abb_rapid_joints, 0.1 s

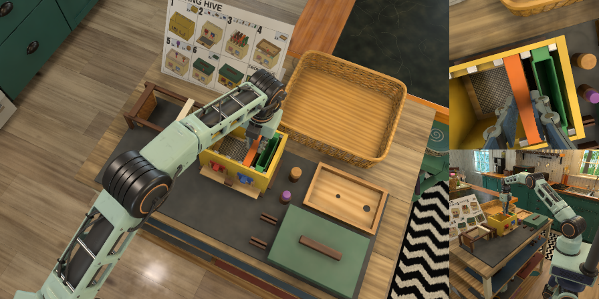R joints 27 54 -8 54 7 72 -19, 592 -334 163, 0 0 -100, -27 -96 0, 21. Torso joints 443. Base. Camera 118 -334 1131, 41 8 -91, 18 -98 0
MoveAbsJ [26.9,54.3,-8.5,54.4,7.4,71.8,-18.8], vmax, fine, tool0;
g_MoveTo 21.3;
Set_torso [443.1];
Set_base [0.0,0.0,0.0];

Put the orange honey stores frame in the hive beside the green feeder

MoveAbsJ [26.9,54.2,-8.5,54.8,7.4,71.5,-18.8], vmax, fine, tool0;
g_MoveTo 35.5;
Set_base [0.0,0.1,0.0];
